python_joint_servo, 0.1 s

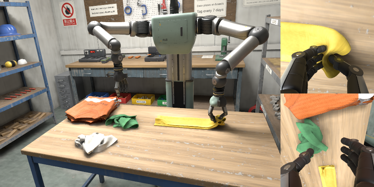R joints 106 61 -124 124 -69 -4 -30, 411 -308 985, 0 0 -100, -100 1 0, 65, tips 0 -42 145, 23 40 146, 0 40 146, -23 40 146. L joints 76 56 -111 105 -59 -15 49, 435 306 849, 0 -2 -100, -4 100 -2, 9, tips 0 12 142, 23 -11 145, 0 -15 146, -23 -12 145. Torso joints 850. Base. Camera 1663 291 1449, -89 -33 -33, -32 94 -8
right.servo_j([1.852, 1.059, -2.172, 2.156, -1.196, -0.076, -0.516])
right.gripper.move(0.065)
right.move_thumb(0.000, -0.042, 0.145)
right.move_index(0.023, 0.040, 0.146)
right.move_middle(0.000, 0.040, 0.146)
right.move_ring(-0.023, 0.040, 0.146)
left.servo_j([1.328, 0.972, -1.931, 1.825, -1.037, -0.260, 0.847])
left.gripper.move(0.009)
left.move_thumb(0.000, 0.012, 0.142)
left.move_index(0.023, -0.011, 0.145)
left.move_middle(0.000, -0.015, 0.146)
left.move_ring(-0.023, -0.012, 0.145)
torso.move(0.850)
base.move(0.000, 0.000, 0.000)

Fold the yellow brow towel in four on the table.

right.servo_j([1.851, 1.058, -2.173, 2.155, -1.195, -0.076, -0.516])
right.move_thumb(0.000, -0.041, 0.145)
right.move_index(0.023, 0.041, 0.146)
right.move_middle(0.000, 0.041, 0.147)
right.move_ring(-0.023, 0.041, 0.146)
left.servo_j([1.363, 0.972, -1.906, 1.877, -1.100, -0.251, 0.905])
left.gripper.move(0.000)
left.move_thumb(0.000, 0.007, 0.140)
left.move_index(0.023, -0.009, 0.145)
left.move_middle(0.000, -0.009, 0.145)
left.move_ring(-0.023, -0.010, 0.145)
